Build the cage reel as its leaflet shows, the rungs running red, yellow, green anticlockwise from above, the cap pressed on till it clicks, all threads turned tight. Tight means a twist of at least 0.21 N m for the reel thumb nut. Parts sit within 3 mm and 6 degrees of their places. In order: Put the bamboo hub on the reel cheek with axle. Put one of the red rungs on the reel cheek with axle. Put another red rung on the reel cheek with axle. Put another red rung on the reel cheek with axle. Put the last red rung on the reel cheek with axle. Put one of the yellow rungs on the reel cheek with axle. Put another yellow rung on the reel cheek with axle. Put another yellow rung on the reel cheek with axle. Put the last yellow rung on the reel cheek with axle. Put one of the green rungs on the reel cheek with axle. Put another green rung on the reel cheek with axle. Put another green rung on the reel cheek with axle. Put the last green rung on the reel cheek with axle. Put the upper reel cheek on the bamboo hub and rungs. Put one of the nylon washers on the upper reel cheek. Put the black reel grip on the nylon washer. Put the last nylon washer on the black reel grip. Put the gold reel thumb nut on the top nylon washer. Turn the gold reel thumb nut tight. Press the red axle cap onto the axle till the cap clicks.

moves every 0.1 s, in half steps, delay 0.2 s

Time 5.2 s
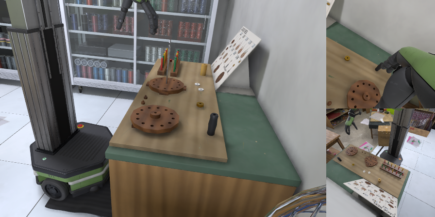C528 R482528436500600500597500474096t515488623i521606624m504606625r487607622e428414433

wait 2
R497502499
R492504494502502499500
R484506491502504499500
R478508487504506499500
R473512484504506499500
R469516484506506498500
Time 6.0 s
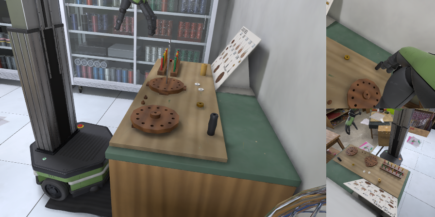C528 R480529434500600501596500473096t515488623i521606624m504606625r487607622e424416430

R465520485506508498500
R459522485506510498500
R454526484508510497500
R448528486510512499500
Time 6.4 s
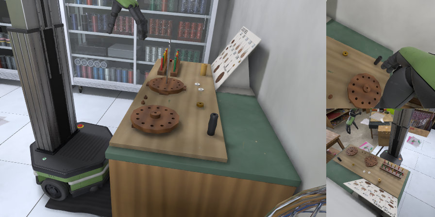C528 R473533431502600505594500467096t515488623i521606624m504606625r487607622e414421422

R445530490510512499500
R442532493508514497500
R442534497509514497500
R442536504510514499500
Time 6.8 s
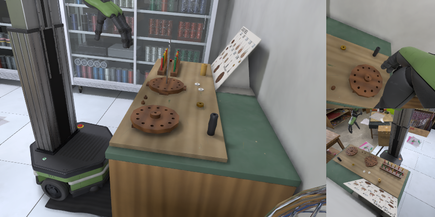C528 R462539429505599512591500459096t515488623i521606624m504606625r487607622e398431413

R442536510510514499500
R441534514510514499500
R443534518509516497500
R445532524511516496500
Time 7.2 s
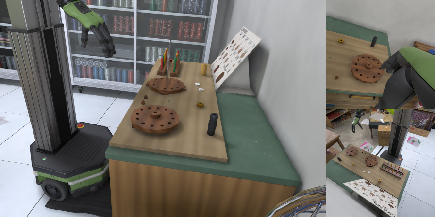C528 R449546430508598518586502449096t515488623i521606624m504606625r487607622e379445410

R451530528512514498500
R454528531510514499500
R459528534510514499500
R462524537509514497500
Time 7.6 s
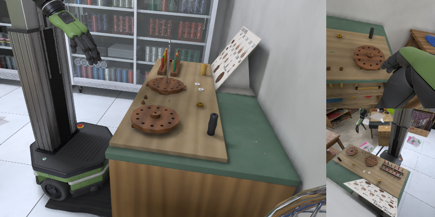C528 R438553436513596525580504441096t515488623i521606624m504606625r487607622e360459413

R466522535508512497500
R470518534508510499500
R473514533508510499500
R480512533508510499500
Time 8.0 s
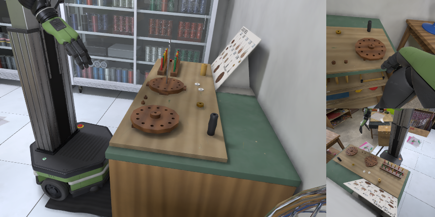C528 R430558444518594530574507433096t515488623i521606624m504606625r487607622e345472421

R483510529508508497500
R485508524506508498500
R488506521504506499500
R492504518504504499500
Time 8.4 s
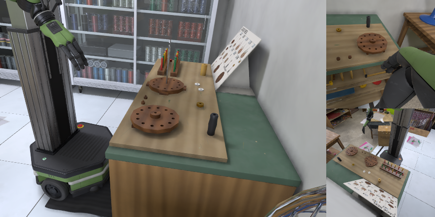C528 R426560450521592533569510429096t515488623i521606624m504606625r487607622e337480429

R494504513504504499500
R496502508
hold
hold
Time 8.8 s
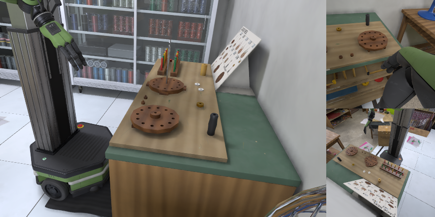C528 R425561454523591535567511426096t515488623i521606624m504606625r487607622e333484433

hold
B500500503
B500500512
B500500523
B500500534
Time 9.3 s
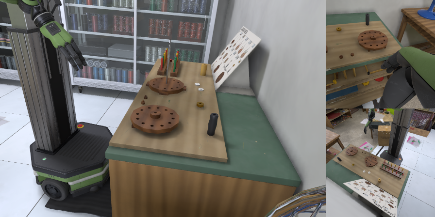C528 R425561454523591535567511427096t515488623i521606624m504606625r487607622e333484433

B500500544
B500500553
B500500560
B500500567
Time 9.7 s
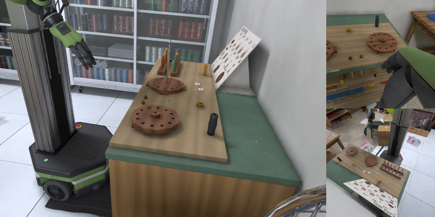C528 R434561460519591537575511435096t515488623i521606624m504606625r487607622e348484428

B500500573
B500500577
B500500579
B500500580
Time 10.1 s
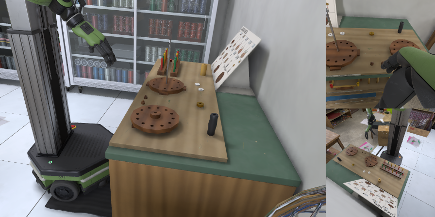C528 R449561474511591541587511451096t515488623i521606624m504606625r487607622e373484425

B500500581
B500500579
B500500575
B500500571
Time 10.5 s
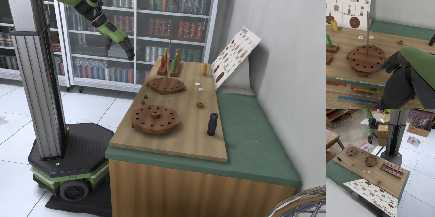C528 R463561493501591542596511473096t515488623i521606624m504606625r487607622e400484427

B500500565
B500500558
B500500548
B500500539
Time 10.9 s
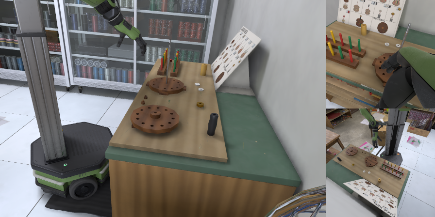C528 R471561512492591541599511494096t515488623i521606624m504606625r487607622e422484435

B500500530
B500500519
B500500508
hold
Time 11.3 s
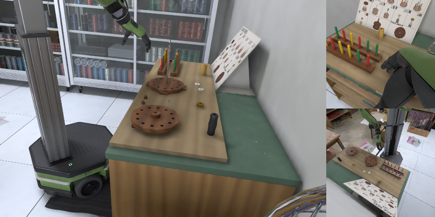C528 R473561522488591540599511504096t515488623i521606624m504606625r487607622e430484439

hold
B500500500
Ri501500500r500494501
Ri502500500m501500500r500467498
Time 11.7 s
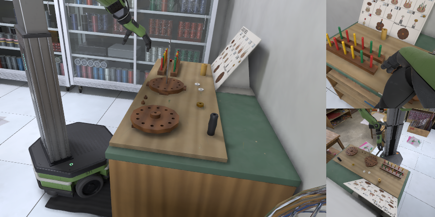C528 R473561524488591540599511505096t515488623i521606624m504606625r487607622e432484440

Rm502500500r502438474
Ri502500500m502500500r502444453
Rr504469450
Rr502492472
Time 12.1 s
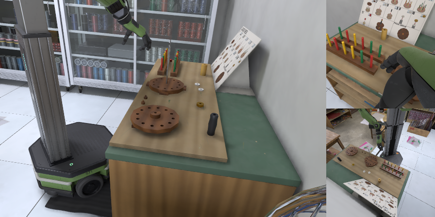C528 R473561524488591540599511505096t515488623i523605624m506606625r489547598e432484440

hold
Rr500500495
R511502500501502497500t500507501i500490501m500492500
R536510504501510491500t500512501i500485501m500488500
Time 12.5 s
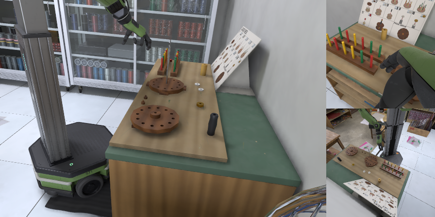C528 R473561524488591540599511505096t515488623i524605624m506606625r490539570e432484440

R562516508502518487500t500512501i500486500m500488500
R581518512501522485500t500513500i500489500m500488500
R591518517499526485500t500513500i500488500m500488500
R595518522498528488500t500513500i500488500m500488500
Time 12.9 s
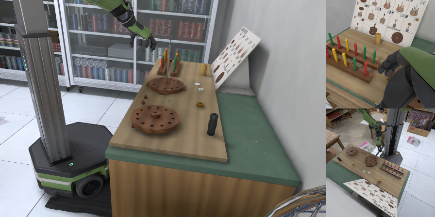C528 R486564525500591542600503494074t515501624i524589625m506593625r490540566e427496445

R595516523497526492500t500511500i500495500m500489500
R598514525498524494500t500504500i500496500m500495500
R600510524497522497500t500503500m500496500
R600508524497520499500
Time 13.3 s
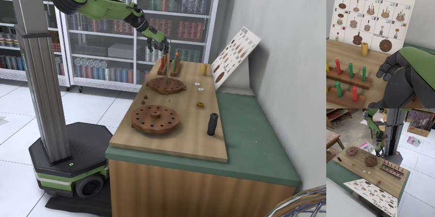C528 R506568529513591539597496475049t515515624i524579625m506579625r490540566e426514461

R598508525497516499500t501510499i499494499m500494499r500500498
R598506525497514499500t500502500i500499500m500499500r500500499
R598506525500512500500i500501500r499500500
R597506527500510500500t499496500r500500501
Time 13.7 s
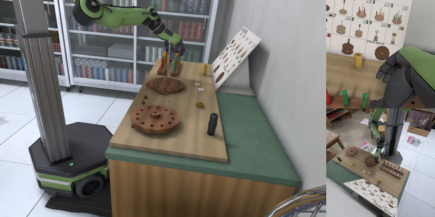C528 R527571534518592535593496463038t516521624i523574625m506575625r490540565e437524479

R597510527501508502500
R597512527501508502500t500499500
R592516527503506501500
R585522525503504501500
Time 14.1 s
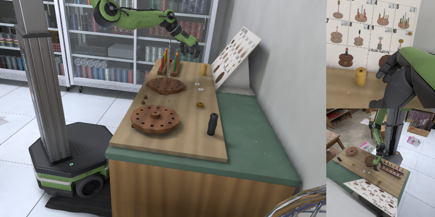C528 R548573541519592535590497457044t515517624i524576625m506577625r490540566e451525497

R571528519503502501500
R550528510
R529522503500500500500
R511510496
